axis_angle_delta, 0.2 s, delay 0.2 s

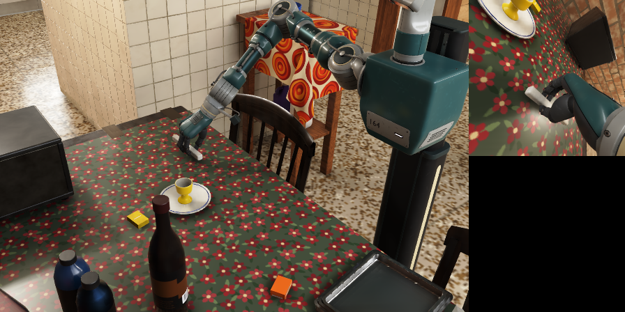R 378 -518 28, 0 -27 -96, 100 1 0, 14, tips 15 32 124, 24 62 125, 6 62 125, -10 40 60, -21 39 54. Camera 1032 652 856, -49 -69 -54, -82 58 0

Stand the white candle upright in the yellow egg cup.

position: 1.0 1.3 4.8; rotation: 0.87 -0.35 -0.34 6.8; gripper: 0.0; thumb: 0.3 2.7 -1.1; index: -0.2 -1.4 -0.5; middle: 0.0 -1.3 -0.6; ring: 0.0 0.1 -0.3; little: 0.0 0.1 -0.3
